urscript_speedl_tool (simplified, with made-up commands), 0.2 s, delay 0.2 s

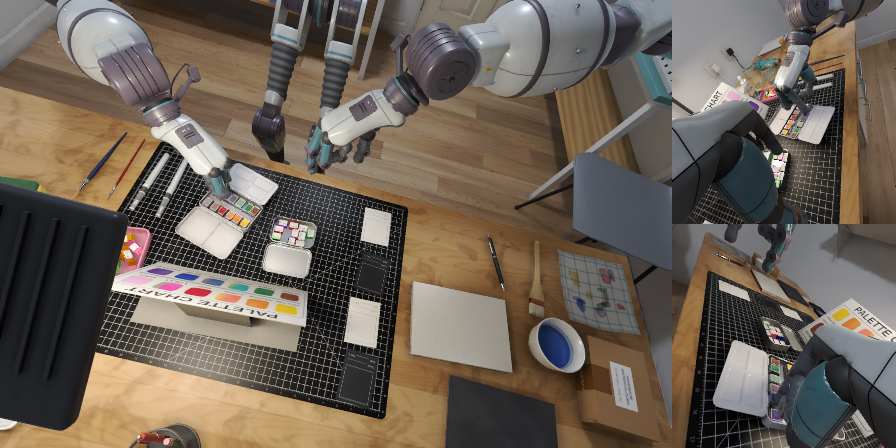R -144 621 394, 15 98 -14, 71 -20 -68, 0, tips 30 54 100, 26 59 153, 8 54 93. L 88 508 414, -1 100 0, 92 1 39, 53, tips 22 -7 153, 21 -108 154, 9 -55 93. Base. Camera 654, 15 87 47, 99 -17 0

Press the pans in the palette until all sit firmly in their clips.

right: speedl(in_tool([-0.001, -0.007, 0.002, 0.00, 0.00, 0.00]), a=5)
right: rq_move(255)
right: set_thumb([0.000, 0.000, 0.000])
right: set_index([0.002, 0.006, 0.003])
right: set_middle([0.000, 0.000, 0.000])
left: speedl(in_tool([0.000, 0.000, 0.000, 0.00, 0.00, 0.00]), a=5)
left: rq_move(142)
left: set_thumb([0.000, 0.000, 0.000])
left: set_index([0.000, 0.000, 0.000])
left: set_middle([0.000, 0.000, 0.000])
set_base([0.000, 0.000, 0.00])
